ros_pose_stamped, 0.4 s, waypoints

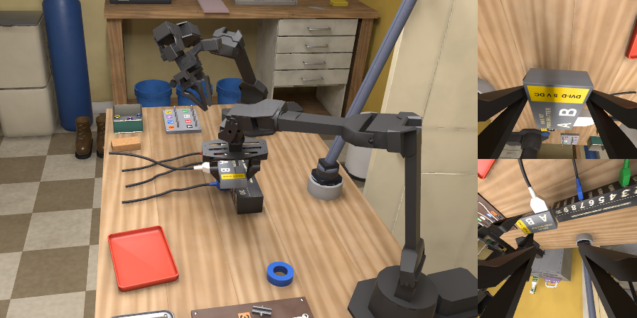R 348 -58 289, -44 41 -80, -46 -87 -20, 54. L 324 99 161, -9 -30 -95, 98 -20 -3, 65. Camera 658 1048 800, -30 -81 -51, -95 31 5
right_pose: {position: {x: 0.3482, y: -0.0585, z: 0.2885}, orientation: {x: -0.927, y: 0.197, z: 0.274, w: 0.165}}
right_gripper: {position: 0.0539}
left_pose: {position: {x: 0.3241, y: 0.0991, z: 0.1608}, orientation: {x: 0.764, y: 0.626, z: -0.131, w: 0.090}}
left_gripper: {position: 0.0647}

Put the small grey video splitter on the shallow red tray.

right_pose: {position: {x: 0.3522, y: -0.0620, z: 0.2924}, orientation: {x: -0.927, y: 0.200, z: 0.272, w: 0.166}}
left_pose: {position: {x: 0.4004, y: 0.1195, z: 0.1573}, orientation: {x: 0.729, y: 0.660, z: -0.146, w: 0.109}}
left_gripper: {position: 0.0597}
